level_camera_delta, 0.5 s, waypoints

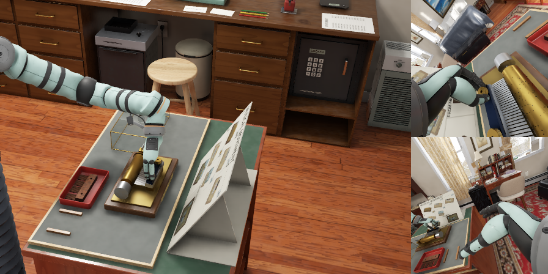R -532 815 825, 50 41 76, 80 10 -59, 81, tips 13 -10 103, 18 89 104, 3 90 105. L -131 994 1191, 0 100 1, -1 -1 100, 15, tips 12 -25 105, 18 -52 106, 4 -54 105. Base. Camera 1894, 2 58 81, 100 -4 0

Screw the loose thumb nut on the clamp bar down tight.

R500500499500500500500 L501500500500603501485t503488497i499510496m500504499 B500500500
